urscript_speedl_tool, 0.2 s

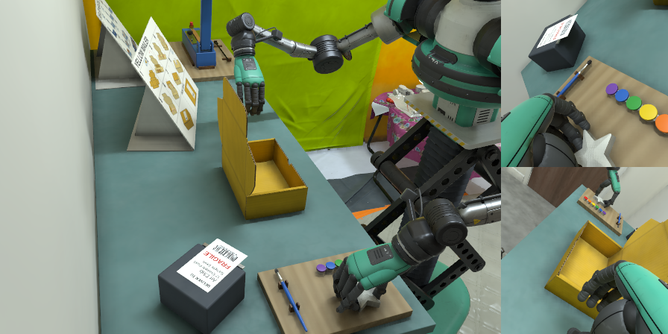R 33 551 1114, 1 100 0, 27 0 -96, 34, tips 15 22 124, 21 71 125, 4 72 126, -12 72 122, -27 74 109. L 229 656 555, 0 100 1, 100 0 4, 41, tips 15 -11 125, 21 -78 126, 4 -55 126, -12 -57 121, -28 -91 109. Base. Camera 689, 2 56 83, 100 -4 0

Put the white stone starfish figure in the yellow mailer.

speedl(in_tool([0.000, 0.000, 0.000, 0.00, 0.00, 0.00]), a=5) # right
rq_move(165) # right
set_thumb([0.000, 0.000, 0.000]) # right
set_index([0.000, 0.000, 0.000]) # right
set_middle([0.000, 0.000, 0.000]) # right
set_ring([0.000, 0.000, 0.000]) # right
set_little([0.000, 0.000, 0.000]) # right
speedl(in_tool([0.000, 0.000, 0.000, 0.00, 0.00, 0.00]), a=5) # left
rq_move(194) # left
set_thumb([0.006, -0.070, -0.015]) # left
set_index([0.000, 0.035, -0.005]) # left
set_middle([-0.001, 0.018, -0.008]) # left
set_ring([0.000, 0.000, 0.000]) # left
set_little([-0.002, 0.005, -0.001]) # left
set_base([0.000, 0.000, 0.00])
